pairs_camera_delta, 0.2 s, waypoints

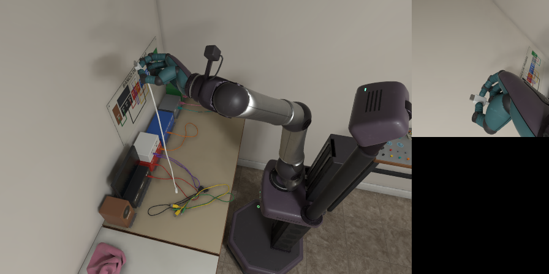R -164 -160 586, -99 9 -7, -12 -77 63, 5, tips 18 32 106, 18 60 108, 6 45 63, -10 43 56, -22 42 50. Base. Camera 1220, 0 -63 -78

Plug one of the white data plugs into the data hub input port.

position x=+0 y=+17 z=+20 grip=-5 thumb thumb_x=+1 thumb_y=+7 thumb_z=-3 index index_x=+1 index_y=-9 index_z=-5 middle middle_x=+0 middle_y=+0 middle_z=+0 ring ring_x=+0 ring_y=+0 ring_z=+0 little little_x=+1 little_y=+0 little_z=+1 | base forward=+0 left=+0 turn_left=+0.0
